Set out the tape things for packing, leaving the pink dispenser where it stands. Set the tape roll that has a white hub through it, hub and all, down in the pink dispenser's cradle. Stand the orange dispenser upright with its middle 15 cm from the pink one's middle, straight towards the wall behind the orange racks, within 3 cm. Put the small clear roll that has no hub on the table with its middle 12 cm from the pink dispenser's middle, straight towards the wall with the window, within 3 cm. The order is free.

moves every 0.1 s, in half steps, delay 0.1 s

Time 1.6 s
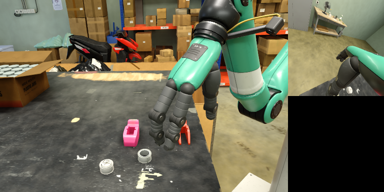C525 R526560342500600500424500435119t521486652i530630654m506630655

hold
R500506513496502499500t500506501i500494501m500494500
R501516530491508495500t500511501i500489501m500488500
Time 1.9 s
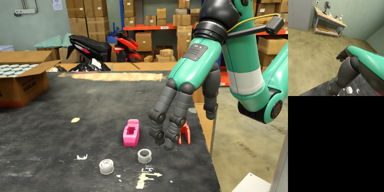C525 R526561343500600499424500436119t521488652i530628654m506629654

R503528551486514491500t500511501i500488500m500488500
R505536571483518488500t500512500i500489500m500488500
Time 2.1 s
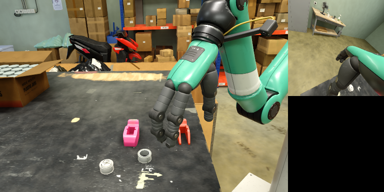C525 R527564348503600494420498440102t522497653i530618655m506619654

R509542591479520485500t500505501i500498500m500498500
R512548604476524482500t500518501i500490501m500494500
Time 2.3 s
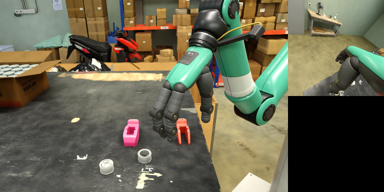C525 R528568358507599485416498446091t522502654i530614655m506615655

R512552609474526482500t500503500i500496500
R514552611474526483500t500509500i500494500
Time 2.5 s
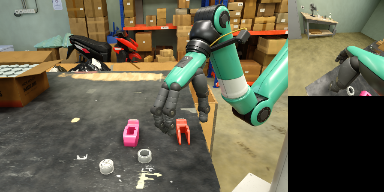C525 R529574369511596474411498455079t521511654i530608655m506612654

R514554611473526485500t501522497i500485499m500490499
R514556611471528487500t500503500i500497500m500497500
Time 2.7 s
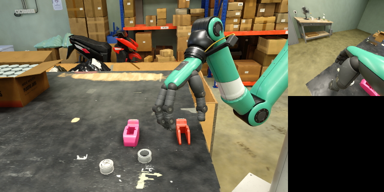C525 R531579381513592463406499465069t522517654i530604655m506608654

R514556609470528489500t500489499i500506499m500502500
R514556609471526491500i500511500
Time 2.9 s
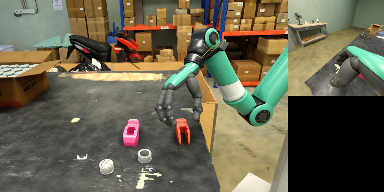C525 R533585393512586450403499475070t522515654i530604655m506607654

R514556609473524492500
R517556608475524494500
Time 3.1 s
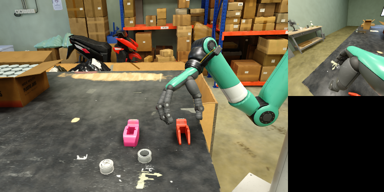C525 R534591405509580440401499484083t522507653i530610655m506610654

R517556602478520497500
R515552593482516498500
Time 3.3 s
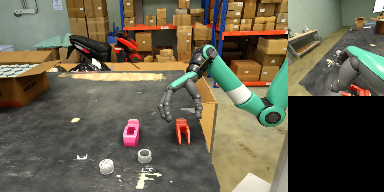C525 R536597416504574432400499493084t522506653i530610655m506610654

R511546581486514498500
R509538566490510499500
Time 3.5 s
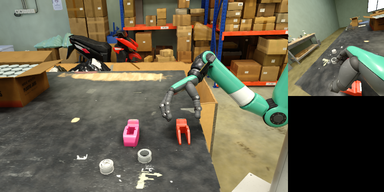C525 R538602425501569428400499498084t522506653i530610655m506610654

R507530550494506498500
R505522537496504499500
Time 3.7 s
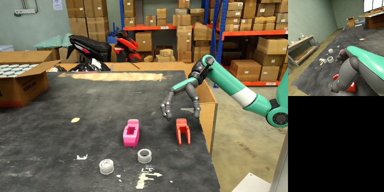C525 R538605431499567426400500501084t522506653i530610655m506610654

R502514521498502499500
R500506508
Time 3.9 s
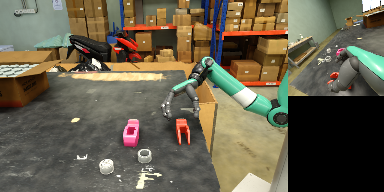C525 R539607434498566425400500502084t522506653i530610655m506610654

hold
hold
R502518492t500506500i500497500m500497500
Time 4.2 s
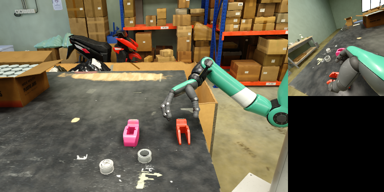C525 R539607434499566425400500502084t522506653i530610655m506610654

R502536488t500511500i500492500m500491500
R502546488t500514500i500489500m500488500
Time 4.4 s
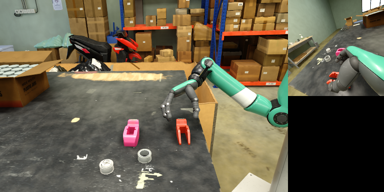C525 R539610433499566425400500502079t522509653i530609655m506609654

R501548490500502500500t500512500i500489500m500488500
R500544494t500510500i500488500m500488500
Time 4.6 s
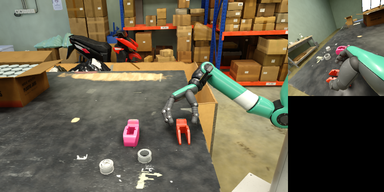C525 R539615432499566425400500502062t522518653i530601655m506600654

R501536498t500508500i500488500m500488500
R500520500t500508500i500489500m500490500
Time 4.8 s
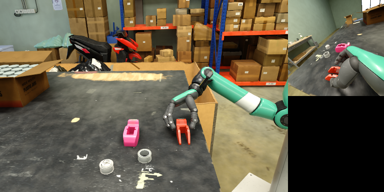C525 R539619431498566425400500502049t522524653i530594655m506593654

Rt500506500i500494500m500495500
Rt500499500i500499500m500500499
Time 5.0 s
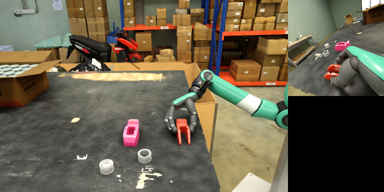C525 R539621431498566425400500502043t522525653i530588655m506588655

Rt500503499i500497499m500500499
Rt500504499m500499499
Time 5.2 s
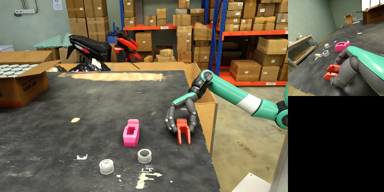C525 R539621431498566425400500503044t522524653i530589655m506589654

Rt500507499i500495499m500497500
hold
hold
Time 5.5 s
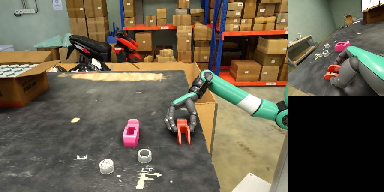C525 R539621431498566425400500503042t522525653i530588655m506588655

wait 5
R500478500
R497452503
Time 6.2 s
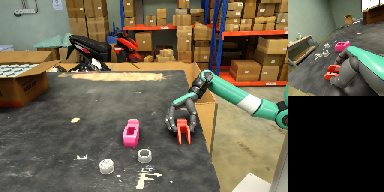C525 R539621431498566425400500503042t522525653i530588655m506588655

R483430514
R464424527
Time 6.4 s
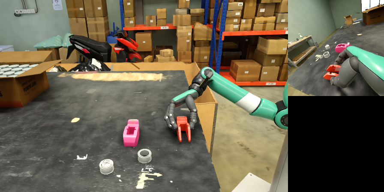C525 R538614432498566425400500503042t522525653i530588655m506588655

R440444544
R423474558
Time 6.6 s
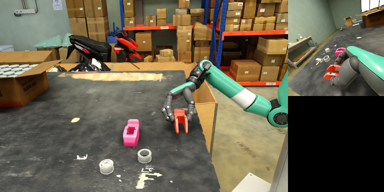C525 R533606435498566425400500503042t522525653i530588655m506588655

R415490566
R412496567
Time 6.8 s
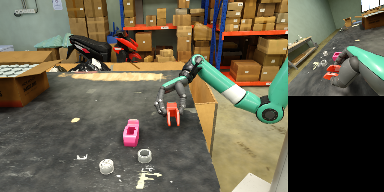C525 R524604442499566425400500502042t522525653i530588655m506588655

R410500566
R412502567
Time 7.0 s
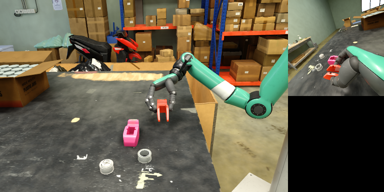C525 R514604450499566424400501502042t522525653i530588655m506588655

R413504565
R415510564
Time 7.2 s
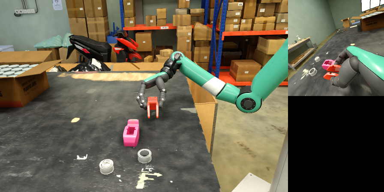C525 R505604457499565424400501502042t522525653i530588655m506588655

R429530553
R448550538
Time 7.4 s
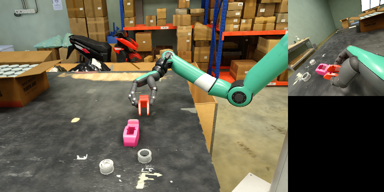C525 R496606464499565424400501501042t522525653i530588655m506588655

R471560520
R489560509
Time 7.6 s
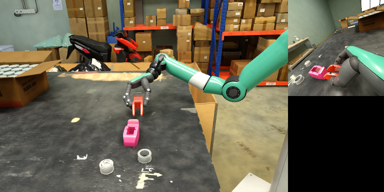C525 R491612468499565424400501502042t522525653i530588655m506588655

R497548501
R500532500
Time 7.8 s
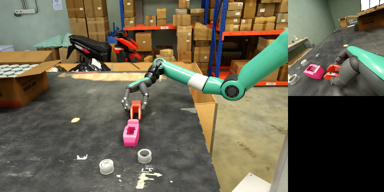C525 R490618468499566424400500502042t522525653i530588655m506588655

R503518499
hold
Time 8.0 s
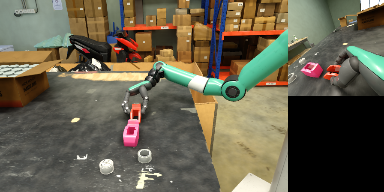C525 R490621468498566425400500502042t522525653i530588655m506588655

R500500500
hold
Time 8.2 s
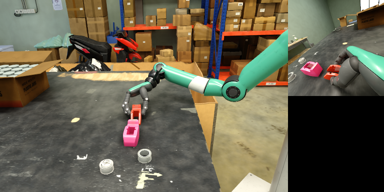C525 R490621468498566425400500503042t522525653i530588655m506588655

Rt500504499i500497499
Rt500501500i500499500m500499500
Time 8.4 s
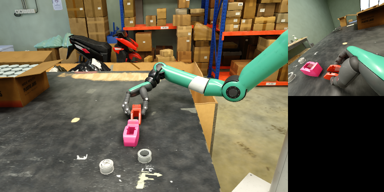C525 R490621468498566425400500503043t522524653i530588655m506588655

Rt500499500i500501500m500501500
Rt500499500i500502500m500502500
Rt500498500i500502500m500503500
Rt500498500i500503500m500503500
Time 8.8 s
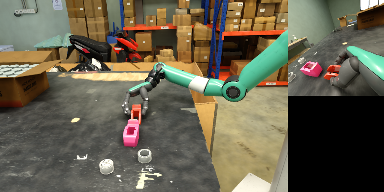C525 R490621468498566425400500503046t522523653i530590655m506590655

Rt500495500i500507500m500507500
Rt500493500i500509500m500509500
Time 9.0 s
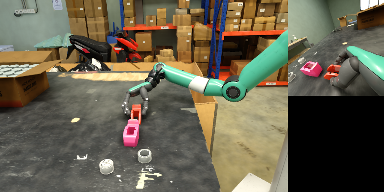C525 R490621468498566425400500503051t522521653i530593655m506593655

Rt500495500
Rt500498500m500503500
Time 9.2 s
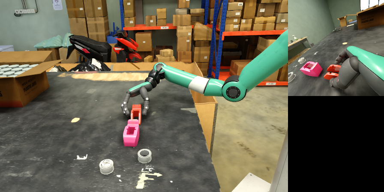C525 R490621468498566425400500503061t522517653i530598655m506599655

hold
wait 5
R500496500
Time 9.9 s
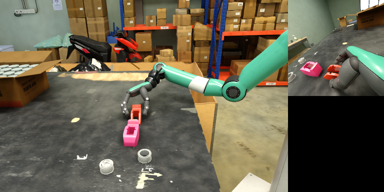C525 R490621468498566425400500503062t522517653i530599655m506599655

R499480502
R499460504
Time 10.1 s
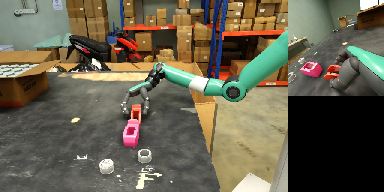C525 R490619469498566425400500503062t522517653i530599655m506599655

R500438506
R501424503
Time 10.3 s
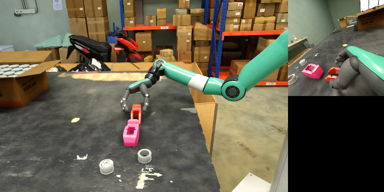C525 R490613469498566425400500503062t522517653i530599655m506599655

R506430481498504499500
R509446459498508499500
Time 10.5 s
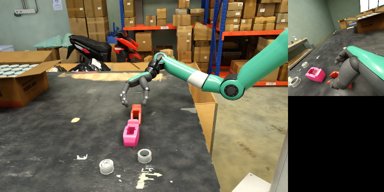C525 R490605468497566425400500504062t522517653i530599655m506599655

R510464453498506499500
R508478461497506501500
